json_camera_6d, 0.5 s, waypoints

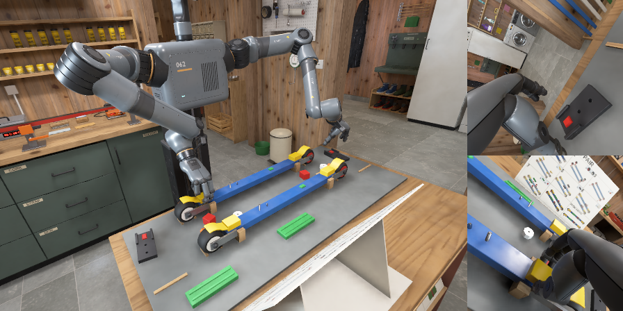R -100 137 855, 7 91 42, 57 31 -76, 27, tips 17 22 123, 25 66 124, 6 65 124, -14 43 56. L 470 -71 1157, -10 68 72, -90 25 -36, 94, tips 17 9 123, 29 -102 125, 6 -102 125, -13 -40 67. Base. Camera 576, -6 -89 -45
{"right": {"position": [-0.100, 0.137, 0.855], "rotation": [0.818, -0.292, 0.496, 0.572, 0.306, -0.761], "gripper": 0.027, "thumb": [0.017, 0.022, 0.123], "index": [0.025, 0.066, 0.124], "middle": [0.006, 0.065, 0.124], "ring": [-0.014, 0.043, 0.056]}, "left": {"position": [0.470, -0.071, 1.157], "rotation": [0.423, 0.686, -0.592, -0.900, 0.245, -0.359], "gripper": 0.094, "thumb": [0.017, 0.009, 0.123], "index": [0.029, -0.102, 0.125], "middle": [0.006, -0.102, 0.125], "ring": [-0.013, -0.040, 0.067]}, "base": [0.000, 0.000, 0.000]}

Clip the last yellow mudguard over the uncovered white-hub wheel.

{"right": {"position": [-0.101, 0.138, 0.856], "rotation": [0.818, -0.292, 0.496, 0.572, 0.310, -0.760], "gripper": 0.013, "thumb": [0.021, 0.061, 0.109], "index": [0.023, 0.046, 0.118], "middle": [0.006, 0.047, 0.117], "ring": [-0.013, 0.043, 0.056]}, "left": {"position": [0.473, -0.045, 1.168], "rotation": [0.426, 0.685, -0.592, -0.899, 0.249, -0.359], "gripper": 0.094, "thumb": [0.017, 0.008, 0.123], "index": [0.029, -0.102, 0.125], "middle": [0.006, -0.102, 0.125], "ring": [-0.013, -0.040, 0.067]}, "base": [0.000, 0.000, 0.000]}
